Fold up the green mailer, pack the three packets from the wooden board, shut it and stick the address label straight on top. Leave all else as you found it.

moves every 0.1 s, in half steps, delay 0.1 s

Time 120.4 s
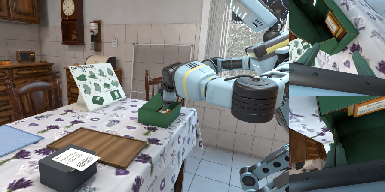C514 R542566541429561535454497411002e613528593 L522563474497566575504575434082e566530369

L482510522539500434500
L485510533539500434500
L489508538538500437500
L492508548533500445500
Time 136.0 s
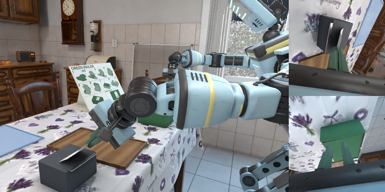C514 R536564559479587455591500458023e623520603 L465562373438572531436431532000e576524357

L540428556
L544458584
L548480600
L549494608
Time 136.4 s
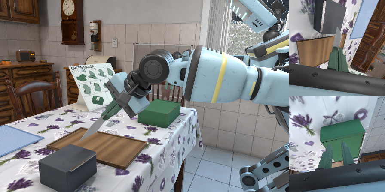C514 R537564559479587455591500458023e624520603 L474551389438572531436431533000e582520352

L549498608
L547500608502500499500
L547502608
L547502608e478502517
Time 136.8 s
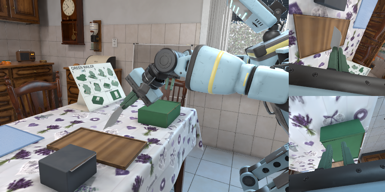C514 R537564559479587455591500458023e623520603 L485551413437572531436430532000e581521352

L549504608499500498500e474502521
L547502608
L546504607
L546504607500498500500
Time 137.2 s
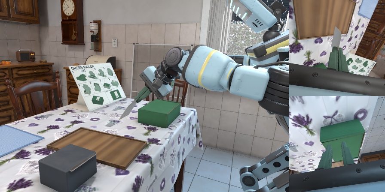C514 R537564559479587455591500458023e623520603 L494551434438572531436430532000e576521356

L547506608
L547508608e448514562
L546508607e449510568
L546504607
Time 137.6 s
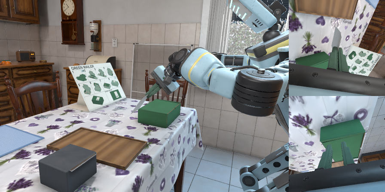C514 R537564559479587455591500458023e623520603 L504553457437572530436430531000e566525368

L548506606
L549508608499500498500
L546508607
L546508607
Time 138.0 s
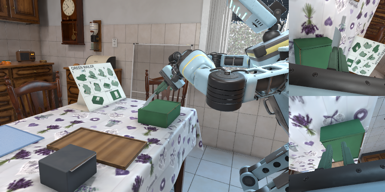C514 R537564559479587455591500458023e623520603 L515554484437572530435431531000e553529392

L546508607
L546510607
L546510607500498500500
L546512607e498498616
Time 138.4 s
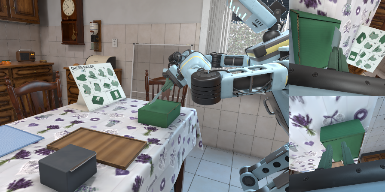C514 R537564559479587455591500458023e623520603 L525556508437572529435431531000e549532417

L543510599
L527504560
L510502520
L500500500
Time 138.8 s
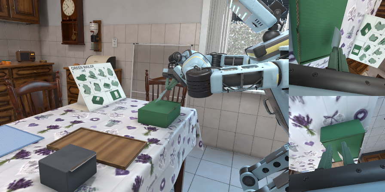C514 R537564559479587455591500458023e623520603 L531558522437572529435431531000e550531432

R500500500
hold
hold
hold
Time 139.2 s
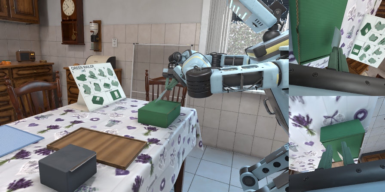C514 R537564559479587455591500458023e624520603 L531558522437572530435431531000e550531432

R501500502
hold
hold
hold
L484506508
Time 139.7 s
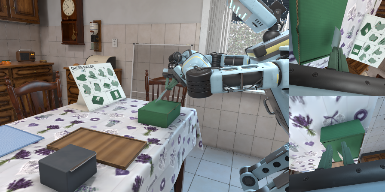C514 R537564559479587455591500458023e624520604 L531558521437572530435431531000e550531431

L470512516
L477522513
L497530503
L514532493501500502500
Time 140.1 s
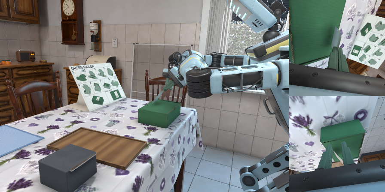C514 R537564559479587455591500458023e624520603 L527561524437572529435431531000e550533432

R497500493 L525534486
R481508466e476496481 L527536486
R462516439 L525538486
R454520423 L519542489
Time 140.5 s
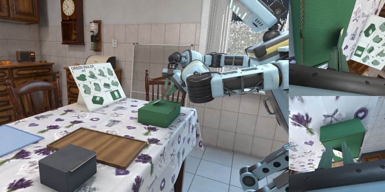C514 R534565554479587455591500458023e619520599 L532569521437571530435430530000e551538430

R454524423 L516540492
R457526424500502500500 L509524497
R458530426 L504508499
R460540434
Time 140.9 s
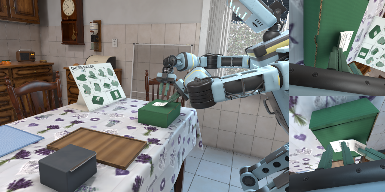C514 R525570539479587455590500457023e610522590 L535575520437572530435430530000e552541429

R466548444
R481546466500500500500
R494532489
R500528500
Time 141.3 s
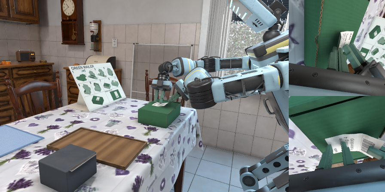C514 R518578528479587455590500457022e603526579 L535575519437572529435430530000e552541429

hold
hold
L496502501500500500500
hold
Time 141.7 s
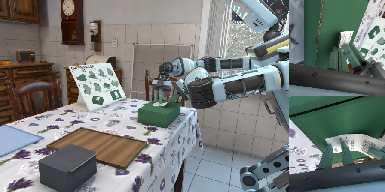C514 R518578528477586455590501457022e603527579 L535575519436571529436430530000e552541429

hold
hold
R502524499 L497502499499500498528
R501520497 L499502498
L511500496501502497500
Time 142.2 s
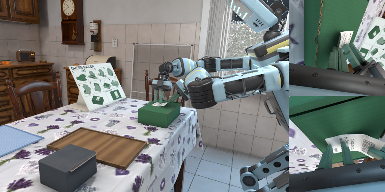C514 R518578528477586455590501457022e603527579 L535575519436571529435430530013e552541429

L522498492
L526498488
L526500488
L525502486
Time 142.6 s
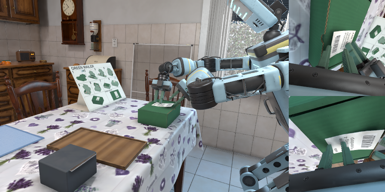C514 R518578528478587455590501457022e603527579 L540575518437572530435430530028e552542428

R502516499 L523500483
R500502500 L518488457
R505486496 L510478430
R529474485 L494474415
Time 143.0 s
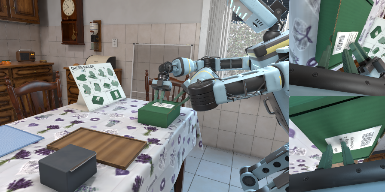C514 R518578528479587455590500457023e603526579 L545573510437572530435430530028e551541420

R555472475 L481474413
R559494476 L472476414
R547516478 L467478416
R525532486 L463480418
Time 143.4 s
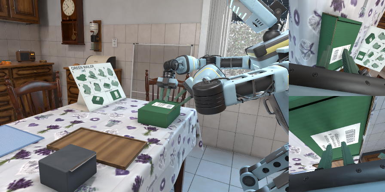C514 R529575523479587455590500457023e608525587 L541567491437572530435430530028e553537399

R507536497 L461478418
R502524499 L458478417
L461480425e535468410
L474490454
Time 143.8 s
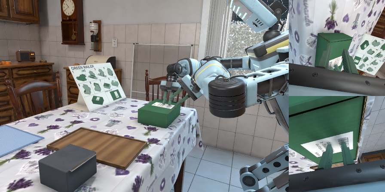C514 R531579522478586455590501457023e609527587 L532562473437572530435430531028e559531379

L490498485
hold
hold
hold
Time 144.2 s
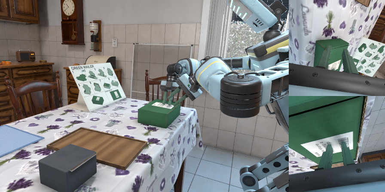C514 R531579522478586455590501457023e609527588 L530561469437572530435430531028e560530377

hold
hold
L496502501
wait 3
R510478515501500497540 L500500500500500500540
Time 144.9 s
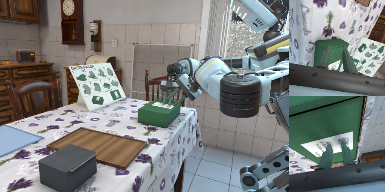C514 R531579522478586455590501457023e609527588 L530562469437572530435430531028e560530377

R521440535501500497540 L500500500500500500540
R530424557499500498540 L500500500500500500540
R541438570499500498535 L500500500500500500529
R546454579e558474557
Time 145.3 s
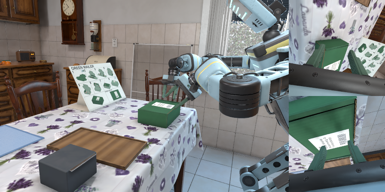C514 R535569529479587455590500457060e613522594 L530562469437572530435430531065e560530377

R550464582
R551472586
R552476587
R552480587
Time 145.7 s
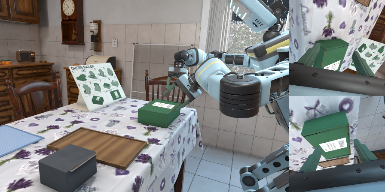C514 R547559549478587455590500457081e631518608 L530562469437572530435430531080e560530377

R547484581
R529492549
R510498515
hold
